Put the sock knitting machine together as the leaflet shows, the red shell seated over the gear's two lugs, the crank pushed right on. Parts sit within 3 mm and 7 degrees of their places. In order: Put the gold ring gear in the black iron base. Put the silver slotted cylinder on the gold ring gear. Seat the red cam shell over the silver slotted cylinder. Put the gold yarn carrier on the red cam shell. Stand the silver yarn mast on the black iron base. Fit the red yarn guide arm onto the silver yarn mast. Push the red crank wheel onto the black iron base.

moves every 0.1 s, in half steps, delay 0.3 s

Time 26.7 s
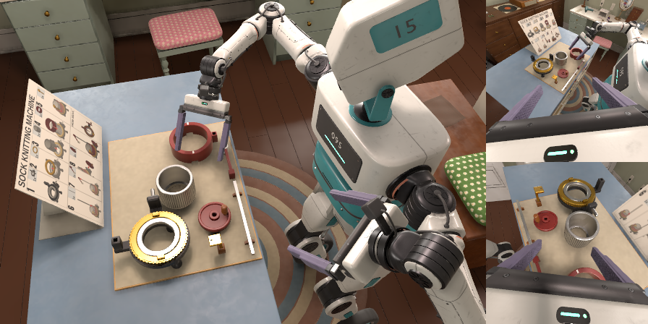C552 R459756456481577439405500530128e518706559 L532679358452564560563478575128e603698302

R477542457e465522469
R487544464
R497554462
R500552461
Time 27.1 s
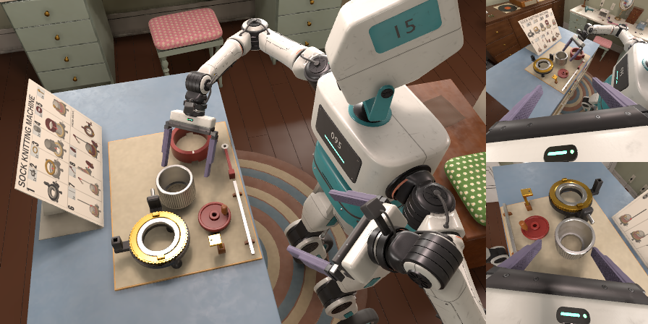C552 R451761447479576439405499531128e507713551 L532679358452564560563478575128e603698302

R506538469499496494460
R508524479499494494460
R510514489500494496460
hold
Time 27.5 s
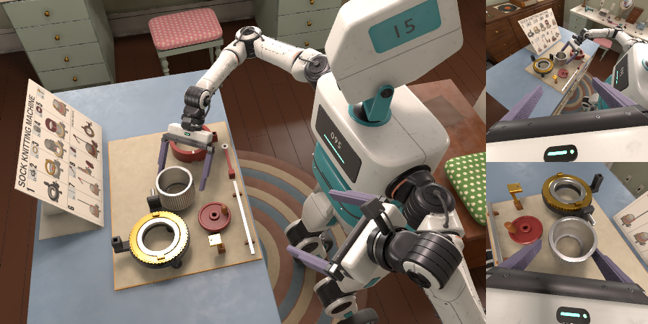C552 R448770441478576439405498532128e502717546 L532679358452564560563478575128e603698302

R512504497500498496460
R508504499499498498490
R508504499499498498490
R508504499501498497490
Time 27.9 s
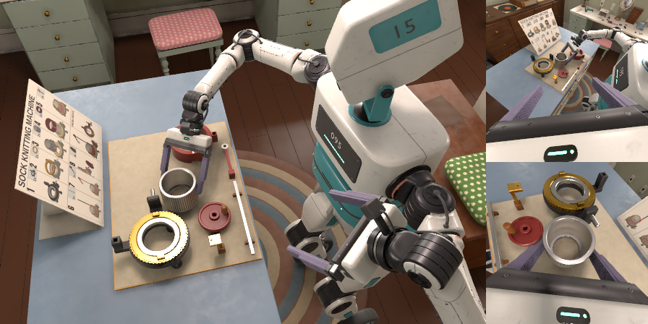C552 R449771440479577439405499531110e502718545 L532679358452564560563478575128e603698302

hold
hold
hold
hold
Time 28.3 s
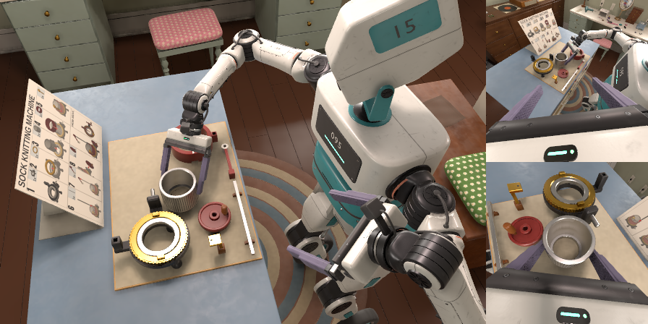C552 R449771440479576439405499531110e502718545 L532679358452564560563478575128e603698302

hold
R509480501
R508452499
R498414494
R494392492496500502500
R485392476
R475404458
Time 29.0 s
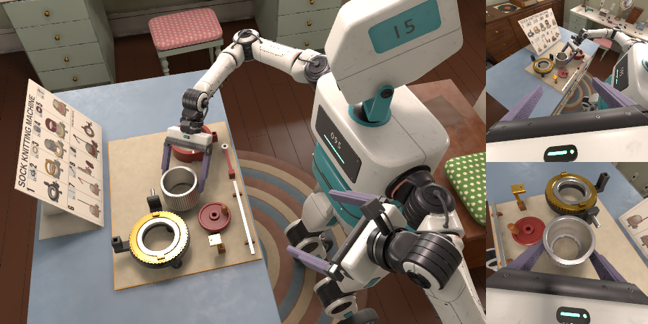C552 R450762440481578440405500530110e501716545 L532679358452564560563478575128e603698302

R464422437
R452440423
R454462413e451486417
R457478410
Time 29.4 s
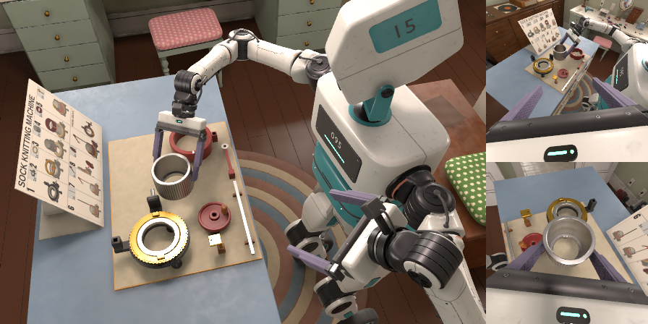C552 R446744434482578440404501529110e492713535 L532679358452564560563478575128e603698302

R468496405
R480514402
R493532407
R503540416
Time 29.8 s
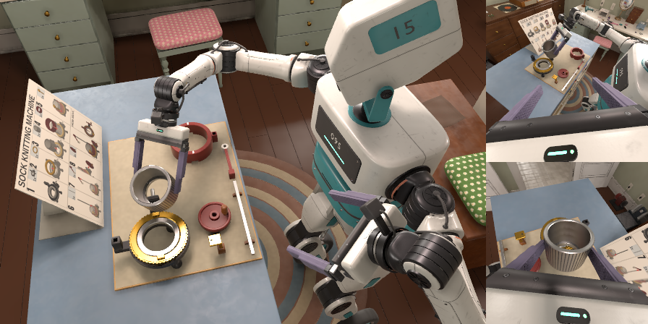C552 R435739412482577440405501530110e482711515 L532679358452564560563478575128e602699302

R509538435
R511528456
R507514480
R501502493
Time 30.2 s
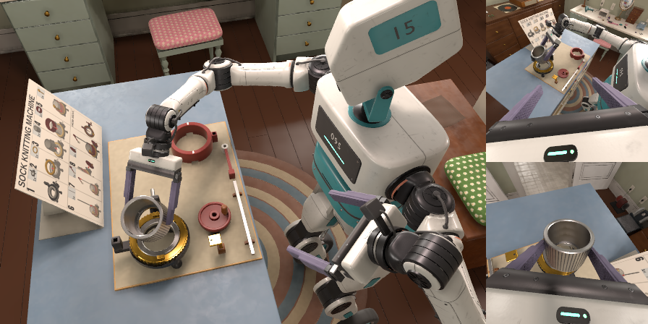C552 R435746395481577439405500530110e479714500 L532679357452564560563478575128e602699302

hold
hold
hold
hold
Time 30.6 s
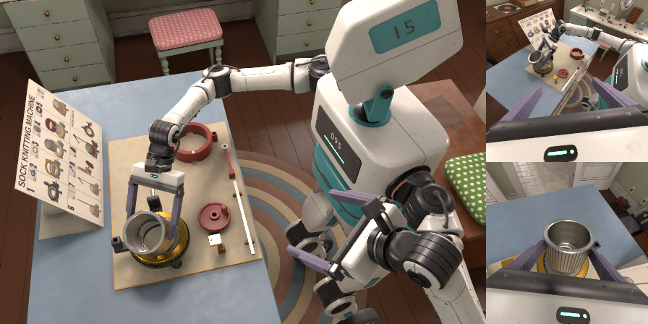C552 R435749391481577439405500530110e479715498 L532679358452564560563478575128e602699302

R504492505492500501500
R506484513485498504500
R506476519477498508500
R506474524475498507500
R506482519471496508500
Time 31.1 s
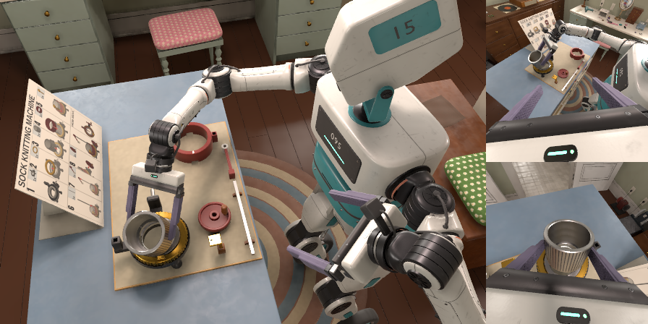C552 R436748392480573435404500530110e480716502 L532679357452564560563478575128e602699302

R504492514471496508500
R504506509471496508500
R502510506473498507500
R502516504479498507500
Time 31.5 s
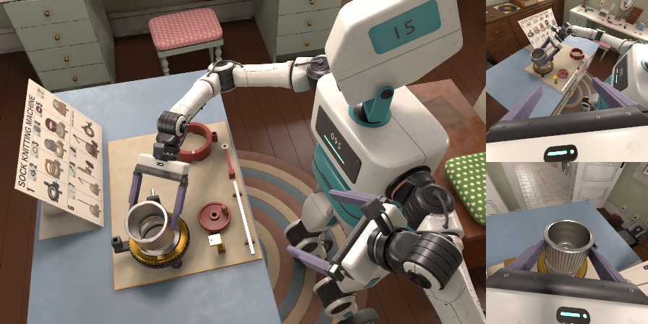C552 R437745395478559423404500528110e484723515 L532679358452564560563478575128e602699302

R500510500485498504500
R502506499490500502500
hold
hold
